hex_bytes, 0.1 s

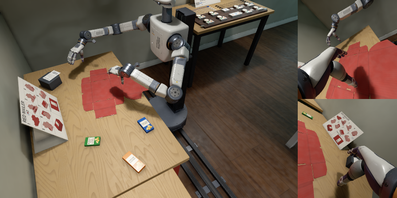R -573 893 1314, -16 93 -33, -41 -37 -83, 96, tips 15 -12 123, 21 106 124, 4 106 125, -13 107 122, -28 104 102. L -238 899 1125, -21 95 23, 65 30 -70, 96, tips 15 12 123, 21 -106 124, 4 -106 125, -13 -107 122, -28 -104 102. Base. Camera 1041, -1 71 71, 100 1 0

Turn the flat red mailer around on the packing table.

8008008008008008000008008008008008008008008008008008008008008008008008008008008008000008008008008008008008008008008008008008008008008008DC802
